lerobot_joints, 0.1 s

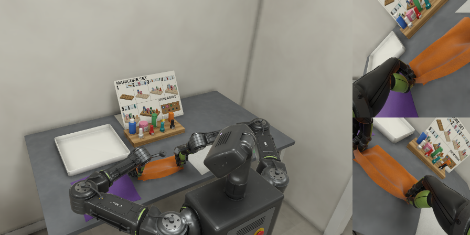R joints 97 38 -99 116 57 -76 81, 487 -103 36, -2 0 -100, 100 4 -2, 0, tips 15 41 125, 23 51 126, 3 50 125, -13 47 122, -28 49 110. L joints 91 39 -93 109 55 -72 69, 522 110 30, 1 0 -100, -99 13 -1, 0, tips 15 -44 122, 22 -55 125, 4 -53 123, -12 -52 122, -28 -54 109. Torso joints 277. Base. Camera -419 518 967, 72 -46 -51, -52 -86 5
{"right_j1.pos": 97.2, "right_j2.pos": 38.5, "right_j3.pos": -98.8, "right_j4.pos": 115.9, "right_j5.pos": 57.3, "right_j6.pos": -75.7, "right_j7.pos": 81.0, "right_grip.pos": 0, "right_thumb_x.pos": 14.7, "right_thumb_y.pos": 41.2, "right_thumb_z.pos": 124.9, "right_index_x.pos": 23.5, "right_index_y.pos": 51.2, "right_index_z.pos": 125.9, "right_middle_x.pos": 3.3, "right_middle_y.pos": 50.0, "right_middle_z.pos": 125.4, "right_ring_x.pos": -12.9, "right_ring_y.pos": 47.5, "right_ring_z.pos": 121.9, "right_little_x.pos": -28.1, "right_little_y.pos": 49.0, "right_little_z.pos": 109.6, "left_j1.pos": 91.3, "left_j2.pos": 39.4, "left_j3.pos": -93.3, "left_j4.pos": 109.3, "left_j5.pos": 55.3, "left_j6.pos": -71.8, "left_j7.pos": 69.2, "left_grip.pos": 0, "left_thumb_x.pos": 15.4, "left_thumb_y.pos": -43.7, "left_thumb_z.pos": 121.7, "left_index_x.pos": 22.0, "left_index_y.pos": -55.5, "left_index_z.pos": 125.1, "left_middle_x.pos": 4.1, "left_middle_y.pos": -52.8, "left_middle_z.pos": 123.2, "left_ring_x.pos": -12.4, "left_ring_y.pos": -51.7, "left_ring_z.pos": 121.9, "left_little_x.pos": -27.7, "left_little_y.pos": -53.5, "left_little_z.pos": 109.3, "t1.pos": 276.7, "forward.pos": 0.0, "left.pos": 0.0, "turn_left.pos": 0.0}

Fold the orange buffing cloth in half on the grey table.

{"right_j1.pos": 97.6, "right_j2.pos": 39.2, "right_j3.pos": -98.3, "right_j4.pos": 115.0, "right_j5.pos": 58.1, "right_j6.pos": -74.7, "right_j7.pos": 78.6, "right_grip.pos": 0, "right_thumb_x.pos": 17.3, "right_thumb_y.pos": 63.2, "right_thumb_z.pos": 115.5, "right_index_x.pos": 20.0, "right_index_y.pos": 37.6, "right_index_z.pos": 119.9, "right_middle_x.pos": 4.2, "right_middle_y.pos": 44.6, "right_middle_z.pos": 122.8, "right_ring_x.pos": -12.9, "right_ring_y.pos": 47.4, "right_ring_z.pos": 121.9, "right_little_x.pos": -27.9, "right_little_y.pos": 49.8, "right_little_z.pos": 109.5, "left_j1.pos": 92.2, "left_j2.pos": 39.1, "left_j3.pos": -92.6, "left_j4.pos": 109.1, "left_j5.pos": 56.6, "left_j6.pos": -72.7, "left_j7.pos": 68.6, "left_grip.pos": 0, "left_thumb_x.pos": 17.4, "left_thumb_y.pos": -56.6, "left_thumb_z.pos": 116.7, "left_index_x.pos": 20.3, "left_index_y.pos": -45.1, "left_index_z.pos": 121.3, "left_middle_x.pos": 4.1, "left_middle_y.pos": -52.7, "left_middle_z.pos": 123.1, "left_ring_x.pos": -12.5, "left_ring_y.pos": -50.8, "left_ring_z.pos": 121.9, "left_little_x.pos": -27.6, "left_little_y.pos": -53.4, "left_little_z.pos": 109.4, "t1.pos": 276.7, "forward.pos": -0.1, "left.pos": 0.0, "turn_left.pos": 0.0}
